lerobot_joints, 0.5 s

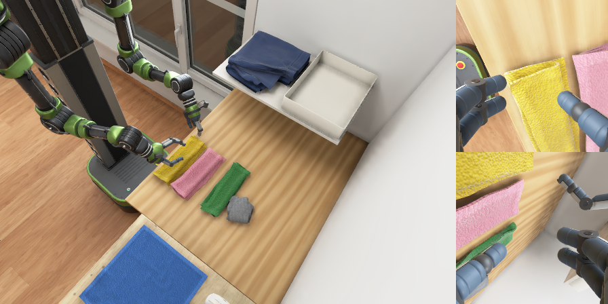R joints -21 -4 107 2 -65 -66, 533 45 135, 41 81 -41, -39 57 72, 50, tips 0 -34 145, 12 33 147, -12 33 147. L joints 2 -12 119 17 -61 157, 480 199 95, 16 -5 -99, 94 -31 16, 51, tips 0 34 145, 12 -33 147, -12 -33 147. Torso joints 672. Base. Camera 1077 -370 1241, -30 43 -85, 77 64 5
{"right_j1.pos": -20.6, "right_j2.pos": -3.8, "right_j3.pos": 107.1, "right_j4.pos": 2.4, "right_j5.pos": -64.8, "right_j6.pos": -66.2, "right_grip.pos": 40, "right_thumb_x.pos": 0.0, "right_thumb_y.pos": -34.3, "right_thumb_z.pos": 145.4, "right_index_x.pos": 11.5, "right_index_y.pos": 32.9, "right_index_z.pos": 146.6, "right_middle_x.pos": -11.5, "right_middle_y.pos": 33.1, "right_middle_z.pos": 147.1, "left_j1.pos": 2.0, "left_j2.pos": -12.0, "left_j3.pos": 119.1, "left_j4.pos": 17.5, "left_j5.pos": -60.5, "left_j6.pos": 157.4, "left_grip.pos": 40, "left_thumb_x.pos": 0.0, "left_thumb_y.pos": 34.4, "left_thumb_z.pos": 145.5, "left_index_x.pos": 11.5, "left_index_y.pos": -33.3, "left_index_z.pos": 146.8, "left_middle_x.pos": -11.5, "left_middle_y.pos": -33.1, "left_middle_z.pos": 146.8, "t1.pos": 672.4, "forward.pos": 0.0, "left.pos": 0.0, "turn_left.pos": 0.0}

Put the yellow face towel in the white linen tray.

{"right_j1.pos": -23.6, "right_j2.pos": -1.0, "right_j3.pos": 105.4, "right_j4.pos": -5.6, "right_j5.pos": -67.6, "right_j6.pos": -90.3, "right_grip.pos": 40, "right_thumb_x.pos": 0.0, "right_thumb_y.pos": -34.4, "right_thumb_z.pos": 145.3, "right_index_x.pos": 11.5, "right_index_y.pos": 33.0, "right_index_z.pos": 146.5, "right_middle_x.pos": -11.5, "right_middle_y.pos": 33.2, "right_middle_z.pos": 147.0, "left_j1.pos": -2.8, "left_j2.pos": -8.7, "left_j3.pos": 116.4, "left_j4.pos": 12.3, "left_j5.pos": -63.7, "left_j6.pos": 162.7, "left_grip.pos": 40, "left_thumb_x.pos": 0.0, "left_thumb_y.pos": 34.5, "left_thumb_z.pos": 145.4, "left_index_x.pos": 11.5, "left_index_y.pos": -33.4, "left_index_z.pos": 146.7, "left_middle_x.pos": -11.5, "left_middle_y.pos": -33.2, "left_middle_z.pos": 146.7, "t1.pos": 672.4, "forward.pos": -0.1, "left.pos": 0.1, "turn_left.pos": 0.0}
